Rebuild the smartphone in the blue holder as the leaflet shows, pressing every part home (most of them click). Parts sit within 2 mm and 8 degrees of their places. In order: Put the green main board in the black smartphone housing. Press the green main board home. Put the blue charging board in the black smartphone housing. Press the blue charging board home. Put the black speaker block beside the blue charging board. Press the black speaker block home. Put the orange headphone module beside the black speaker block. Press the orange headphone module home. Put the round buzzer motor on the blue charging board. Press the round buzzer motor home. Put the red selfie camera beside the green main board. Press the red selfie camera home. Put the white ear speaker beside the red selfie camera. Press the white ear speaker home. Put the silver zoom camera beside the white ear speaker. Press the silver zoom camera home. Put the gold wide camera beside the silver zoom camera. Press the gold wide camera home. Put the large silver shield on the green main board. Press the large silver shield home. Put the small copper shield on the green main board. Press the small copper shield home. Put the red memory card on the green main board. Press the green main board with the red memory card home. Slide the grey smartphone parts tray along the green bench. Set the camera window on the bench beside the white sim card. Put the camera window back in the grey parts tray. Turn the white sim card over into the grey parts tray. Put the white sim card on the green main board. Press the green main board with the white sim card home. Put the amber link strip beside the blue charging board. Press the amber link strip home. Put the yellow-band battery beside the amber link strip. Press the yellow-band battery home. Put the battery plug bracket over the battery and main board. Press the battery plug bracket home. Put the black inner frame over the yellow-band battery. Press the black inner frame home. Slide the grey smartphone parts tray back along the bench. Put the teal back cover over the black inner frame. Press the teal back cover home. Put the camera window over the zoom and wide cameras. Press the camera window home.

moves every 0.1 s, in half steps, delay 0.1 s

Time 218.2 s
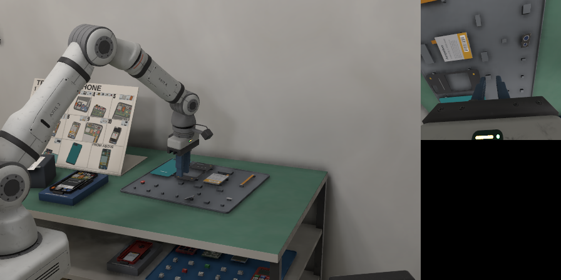C518 R475669693493600507450503413023e426557633

R400502512500496507500
R411506512499494505500
R440512509499496505500
R466518502
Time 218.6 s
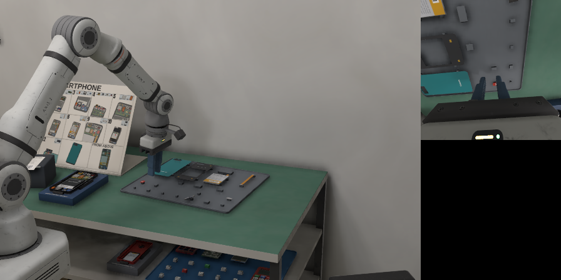C518 R456670696489599507453501412023e419554633

R487520501
R496516500
R500508500
R500502500
